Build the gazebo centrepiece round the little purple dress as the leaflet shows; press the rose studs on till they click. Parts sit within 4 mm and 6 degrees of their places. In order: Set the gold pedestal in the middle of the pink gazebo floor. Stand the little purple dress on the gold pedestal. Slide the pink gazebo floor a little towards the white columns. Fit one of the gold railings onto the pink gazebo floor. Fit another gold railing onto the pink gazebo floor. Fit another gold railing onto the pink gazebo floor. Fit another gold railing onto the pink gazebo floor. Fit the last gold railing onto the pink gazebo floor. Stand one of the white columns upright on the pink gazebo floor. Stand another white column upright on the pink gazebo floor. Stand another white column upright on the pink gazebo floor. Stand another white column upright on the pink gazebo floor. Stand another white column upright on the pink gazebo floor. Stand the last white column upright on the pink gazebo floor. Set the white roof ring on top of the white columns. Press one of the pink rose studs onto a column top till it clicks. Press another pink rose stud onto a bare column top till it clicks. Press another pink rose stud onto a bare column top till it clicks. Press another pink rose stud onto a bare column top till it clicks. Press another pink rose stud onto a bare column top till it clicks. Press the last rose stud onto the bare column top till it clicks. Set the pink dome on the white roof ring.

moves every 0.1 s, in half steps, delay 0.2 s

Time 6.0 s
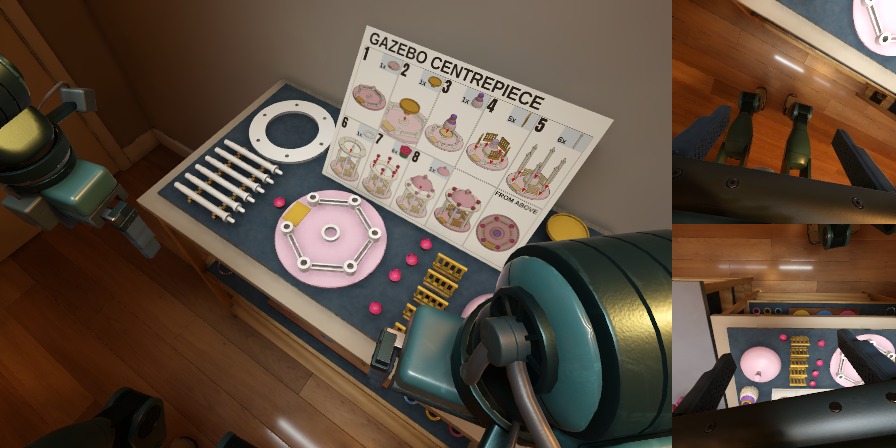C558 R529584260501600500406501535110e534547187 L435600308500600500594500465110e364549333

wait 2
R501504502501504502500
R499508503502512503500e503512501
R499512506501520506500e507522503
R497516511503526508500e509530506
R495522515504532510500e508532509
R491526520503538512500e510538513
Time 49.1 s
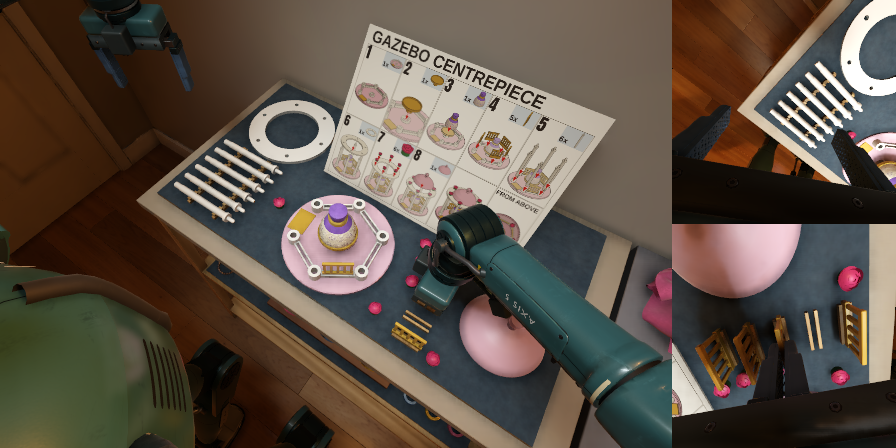C558 R546649307501600502444502417004e568569240 L425607388500600500600500492110e359566356

R498480504500498500500
R495458510500494500500
R481440530504486502500
R468434551505478504500e487470536
R453434569508472505500
R444442580508468505500
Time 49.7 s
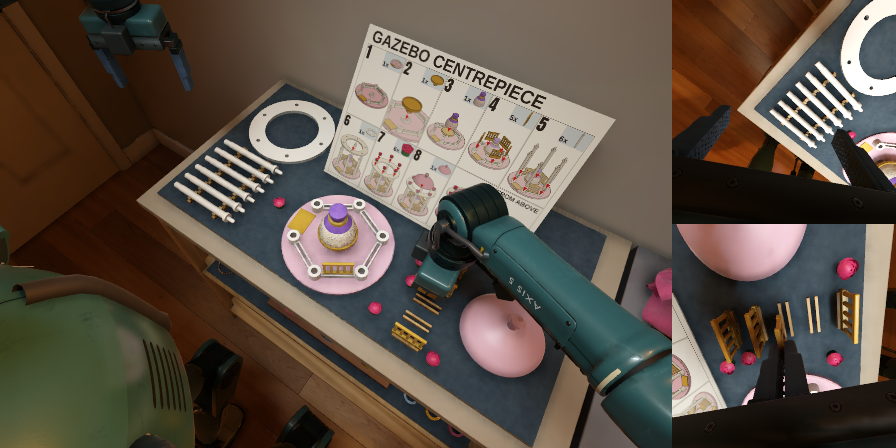C558 R542638313499600504452503413004e567564243 L425607388500600500600500492110e359566356

R438454586507470507500
R433468589507472507500
R429482591507474507500
R427494590506474506500
R424510587506474506500
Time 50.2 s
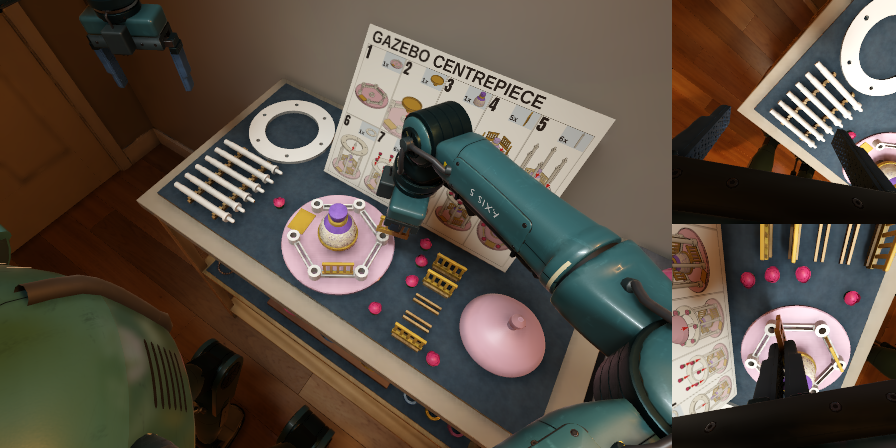C558 R526627336492599508476506403004e558562262 L425607388500600500600500492110e359567356

R426526581507474507500
R438540567506478506500
R452550548505482504500
R471548530504490502500
R485538514504496502500
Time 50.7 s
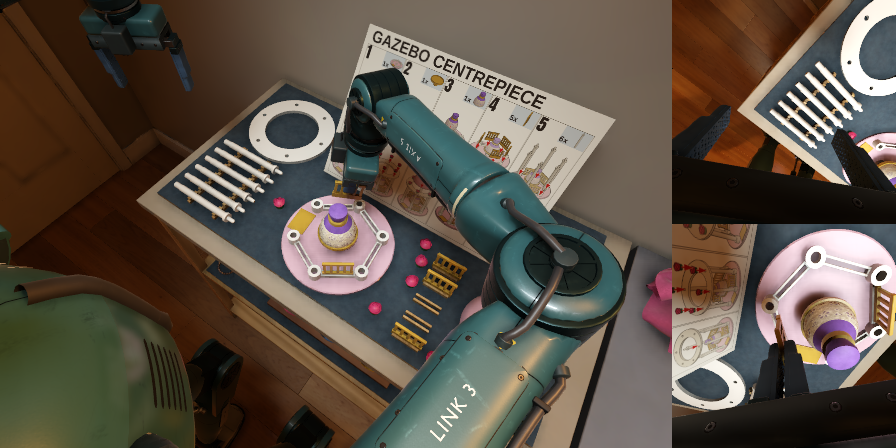C558 R509634355485598510497509400004e545570281 L425607388500600500600500492110e359567356

R496522505
R500508500500500500500
hold
hold
hold
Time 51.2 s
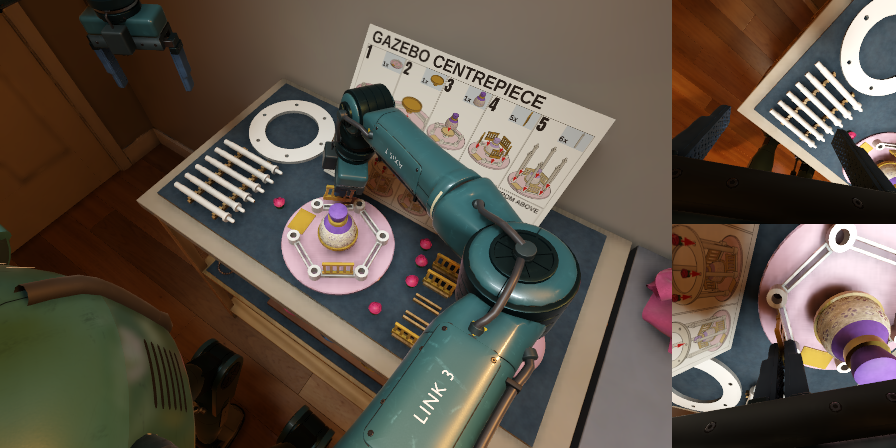C558 R507639357484598511499511401004e543573282 L425607388500600500600500492110e359567356

hold
R502500499
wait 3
R500502500
R500506500501500502500
R500510500
R500510500499498503500
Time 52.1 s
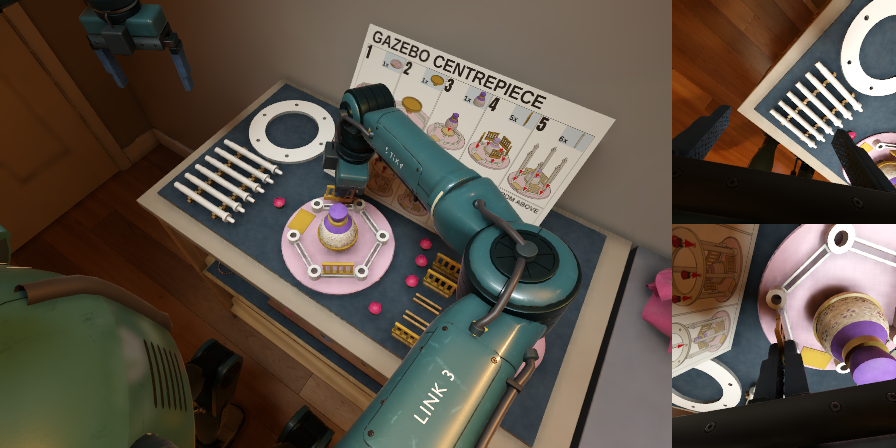C558 R507639357484598511499511401004e543573282 L425607388500600500600500492110e359567356

R500510500499498503500
R498510501
R500510500501500502500
R499508498
R499506498
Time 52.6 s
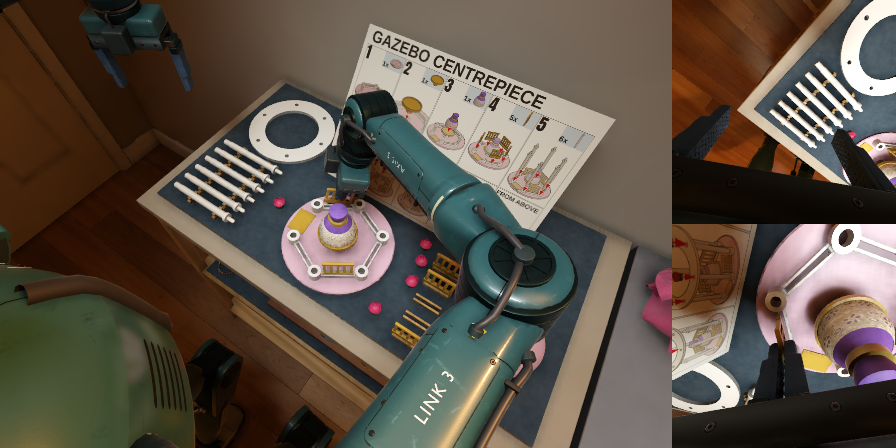C558 R507642357482598511499511401004e544575282 L425607388500600500600500492110e359567356

R500504496
R500504493498500501500
R502504492
R502504496497500499500
R503506498495500496500
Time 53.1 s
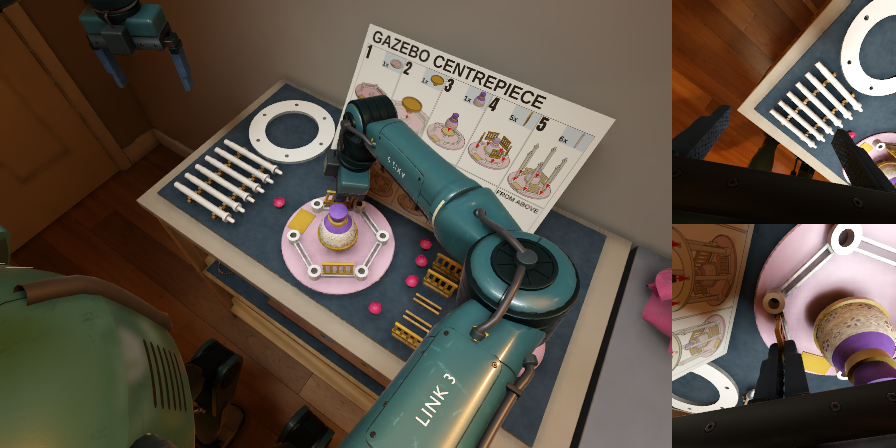C558 R507643356481598511499511401004e544576281 L425607388500600500600500492110e359567356

R504508500493500493500
R501508502492502491500
R497508502493502488500
R497508502492500486500
R497508502493500488500
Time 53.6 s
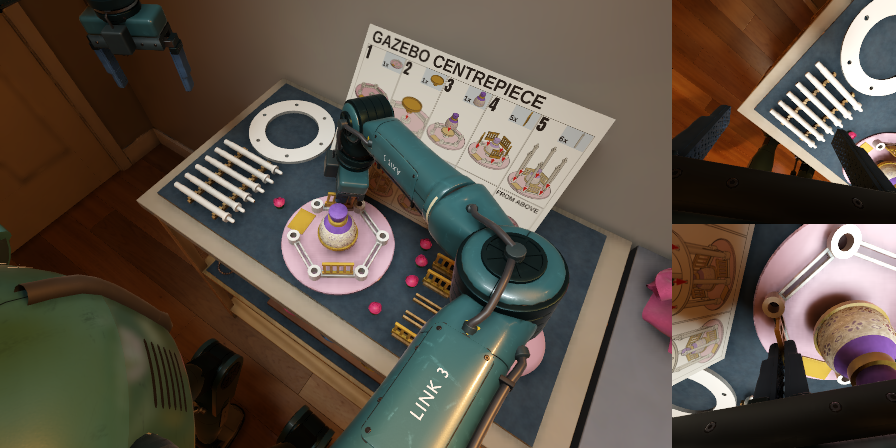C558 R508644356486599507499507400004e541575284 L425607388500600500600500492110e359567356

R495506503491500489500
R495506503492500491500
R497504502496500493500
hold
hold
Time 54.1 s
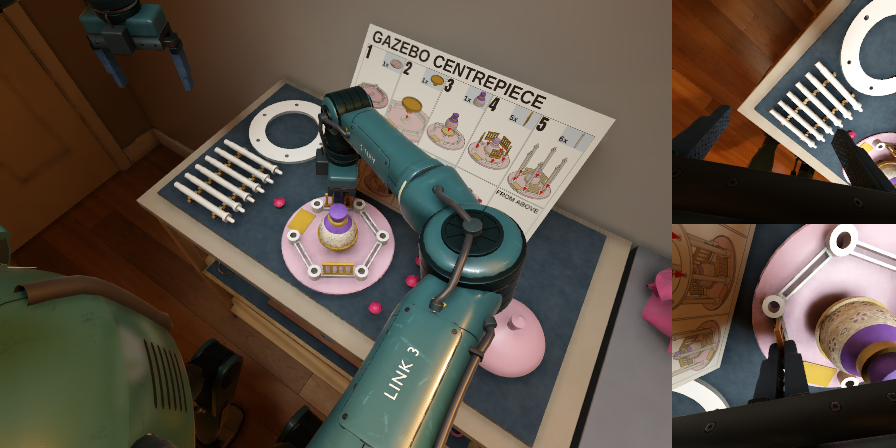C558 R507646357497600500500500400004e534575289 L425607388500600500600500492110e359567356

R498500501501500502510
R498500501501500502513
hold
hold
hold
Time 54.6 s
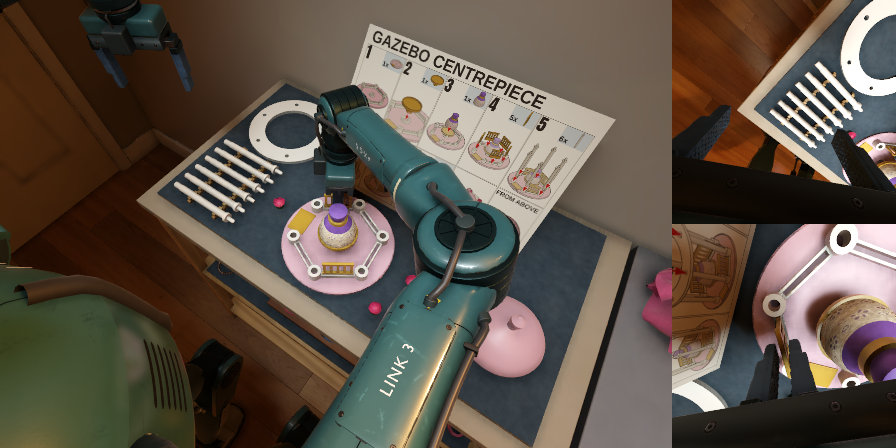C558 R506646357497600501500501400017e534575289 L425607388500600500600500492110e359567356

hold
R502480499500498500500
R505462497500494500500
R517460489500478500500
R529476482500462500500
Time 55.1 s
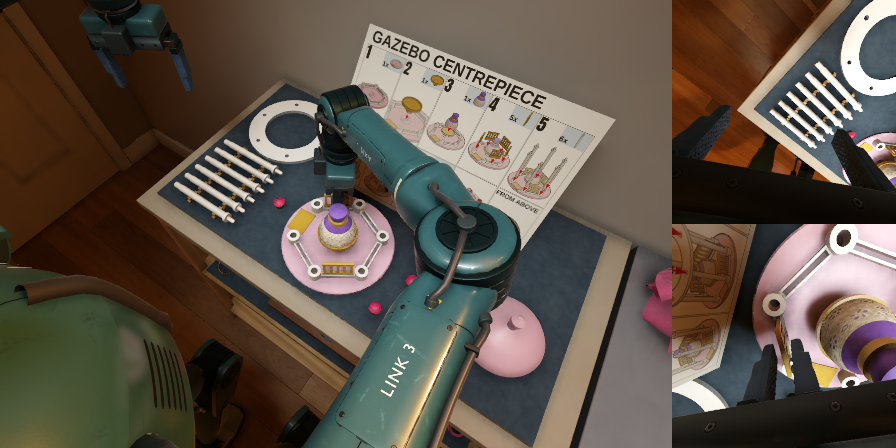C558 R506643357497600501501501400017e535572288 L425607388500600500600500492110e359567356

R537490477500450500500e528484480
R541498475499444498500e528490478
R540500473499442498500
R539502471500440500500
R541502472502440499500
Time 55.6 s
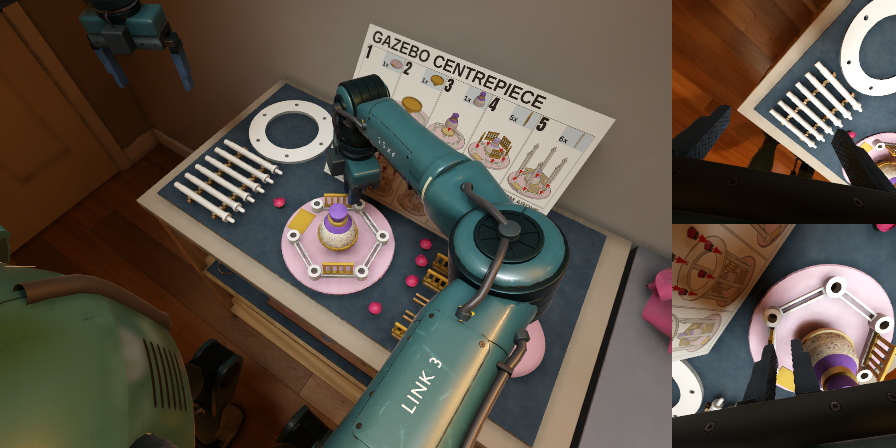C558 R515639352498600499540500408017e543570283 L425607388500600500600500492110e359566356

R542502474502442499500
R542502474500442500500
R541500472500442500503
R540500473500442500500
R541500475500440500500
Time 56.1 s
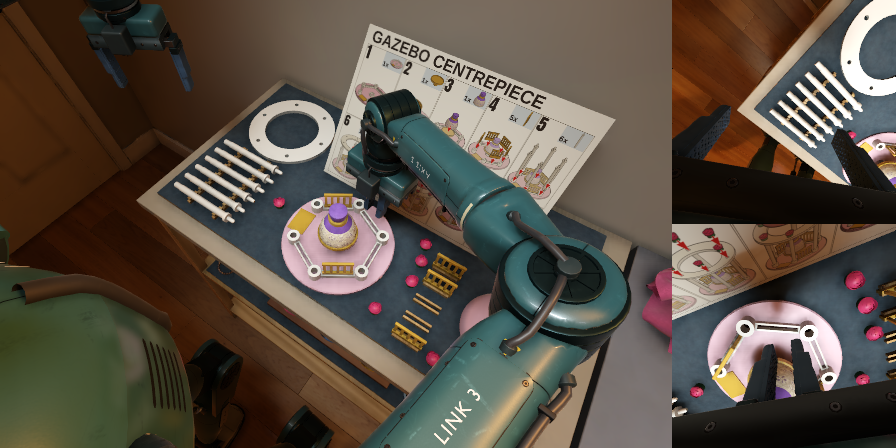C558 R526639344499600499581501441017e551570274 L425607388500600500600500492110e359566356

R540502473500440500500
R541502472502442499500
R540502473502442499500
R541500475500440500500
R541500475500440500500
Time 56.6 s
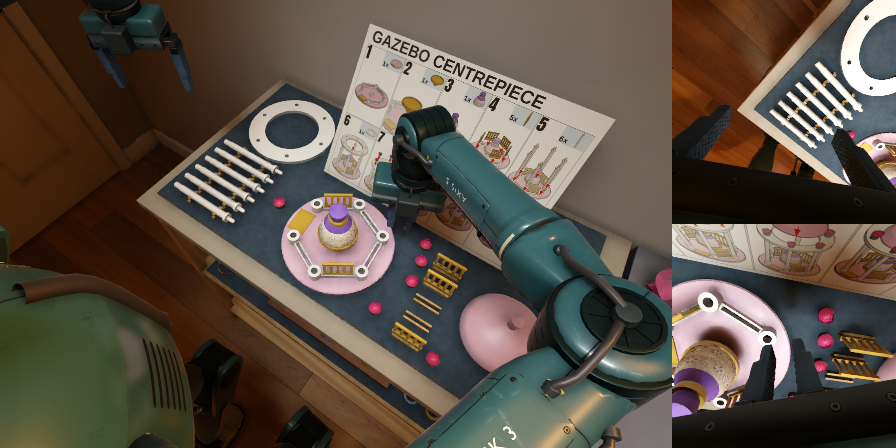C558 R536639337500600500600500491020e557570266 L425607388500600500600500492110e359566356

R541500475500442500500
R540502473500442500500
R540502473500442500500
R541502475500442500500e516494464
R541500475500442500500
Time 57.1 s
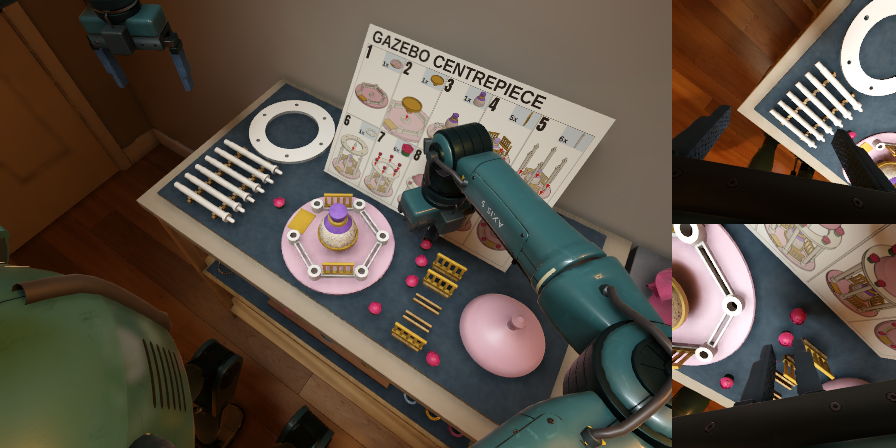C558 R547640330500600500590500543020e562571257 L425607388500600500600500492110e359566356

R535502476500448500500
R530506479500456500500
R522510486500468500500
R514512492500478500500
R507508496
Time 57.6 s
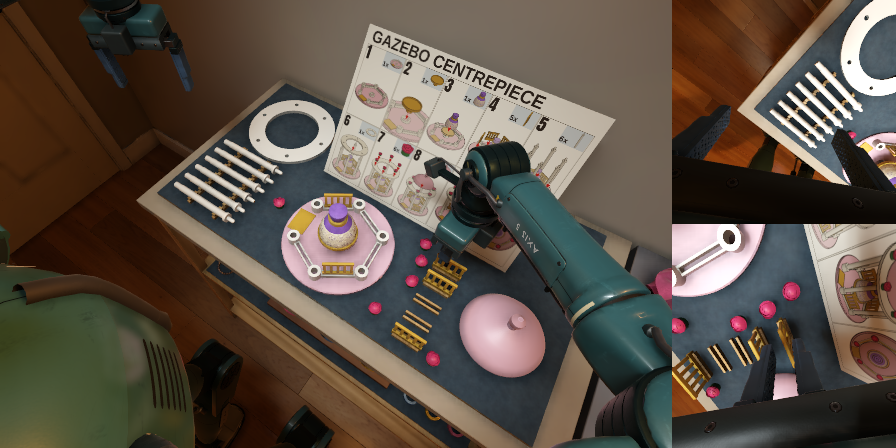C558 R556640324500600500562499578020e565571251 L425607388500600500600500492110e359566356

R503504498500496500500
R500500500
hold
hold
hold
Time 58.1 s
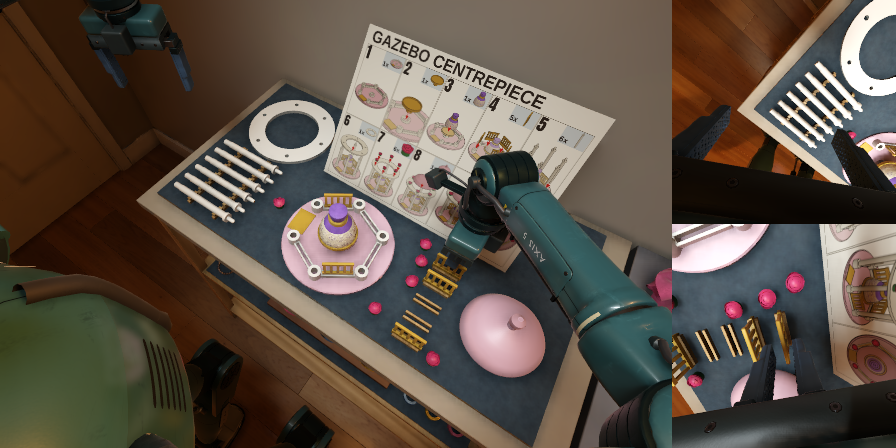C558 R557642323500600500556499583020e565572250 L425607388500600500600500492110e359566356

R500514500500502500500
R498528501
R498534501
R500528500
R500516500
R500506500
